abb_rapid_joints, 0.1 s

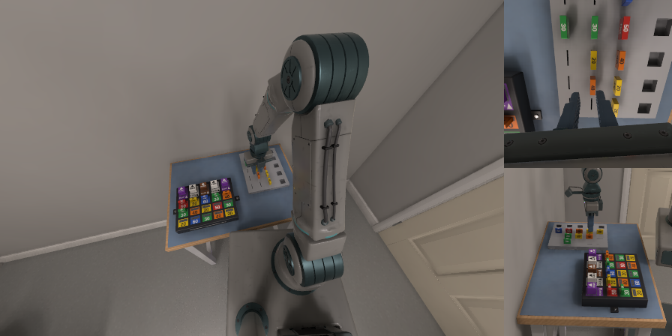R joints -9 24 6 127 -5 29 3, 441 102 78, 0 1 -100, 28 -96 -1, 23. Torso joints 508. Camera -3 146 710, 59 -3 -81, -5 -100 0
MoveAbsJ [-9.3,24.4,6.4,126.6,-4.7,29.1,2.7], vmax, fine, tool0;
g_MoveTo 22.7;
Set_torso [507.9];

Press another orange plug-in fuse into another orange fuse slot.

MoveAbsJ [-10.3,26.8,4.0,126.4,-4.2,27.0,7.1], vmax, fine, tool0;
